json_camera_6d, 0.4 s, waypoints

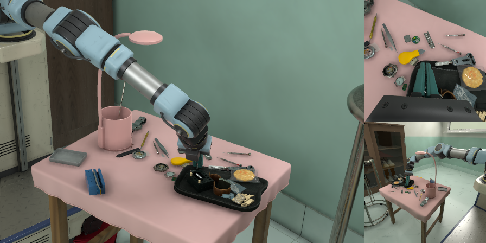R 42 112 1542, 9 48 87, 97 14 -18, 3. Camera 825, 4 -89 -45
{"arm": {"position": [0.042, 0.112, 1.542], "rotation": [0.208, -0.866, 0.455, 0.974, 0.141, -0.176], "gripper": 0.003}}

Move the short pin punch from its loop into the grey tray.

{"arm": {"position": [0.048, 0.096, 1.562], "rotation": [0.207, -0.866, 0.455, 0.974, 0.139, -0.177], "gripper": 0.000}}
